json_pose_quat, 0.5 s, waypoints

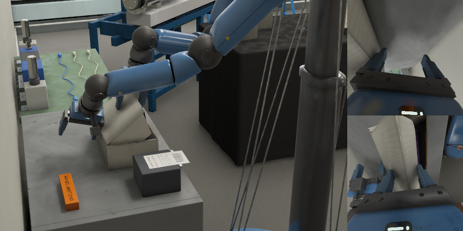R 544 61 1038, 26 3 -97, -96 -13 -26, 61. L 710 82 973, 33 -46 -82, 94 13 31, 94. Base. Camera 639 1623 1701, -14 -90 -41, -99 16 -2
{"right": {"position": [0.544, 0.061, 1.038], "rotation": [0.098, -0.746, 0.653, -0.089], "gripper": 0.061}, "left": {"position": [0.710, 0.082, 0.973], "rotation": [0.292, 0.658, 0.692, -0.057], "gripper": 0.094}, "base": [0.000, 0.000, 0.000]}

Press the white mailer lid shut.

{"right": {"position": [0.532, 0.058, 1.003], "rotation": [0.052, -0.751, 0.656, -0.046], "gripper": 0.060}, "left": {"position": [0.711, 0.082, 0.972]}}
